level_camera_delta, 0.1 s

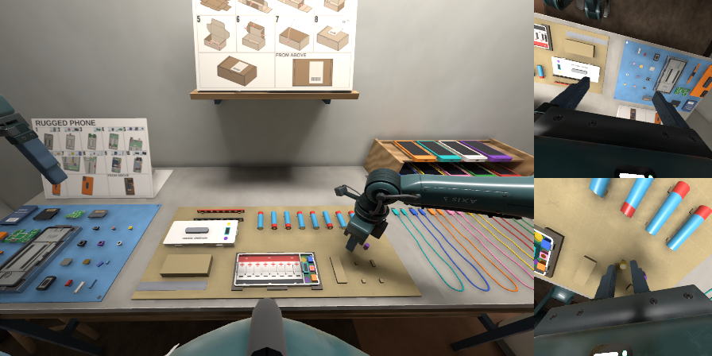R 243 452 285, 0 100 0, 70 0 72, 26. L -402 173 230, 0 100 0, -100 0 0, 110. Base. Head 0 38. Camera 495, 0 61 79, 100 0 0

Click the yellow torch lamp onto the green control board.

R500506500 L500500500 E501500
